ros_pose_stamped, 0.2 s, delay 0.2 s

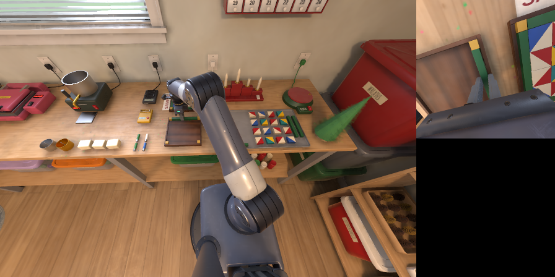R 596 284 33, 0 0 -100, 100 -1 0, 15. Base. Camera 11 151 687, 54 -3 -84, -5 -100 0
pose: {position: {x: 0.5960, y: 0.2841, z: 0.0326}, orientation: {x: -0.712, y: -0.702, z: -0.003, w: 0.000}}
gripper: {position: 0.0149}
base: {forward: 0.0000, left: 0.0000, turn_left: 0.000}

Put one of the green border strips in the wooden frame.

pose: {position: {x: 0.5968, y: 0.2841, z: 0.0311}, orientation: {x: -0.712, y: -0.702, z: -0.003, w: 0.001}}
gripper: {position: 0.0299}
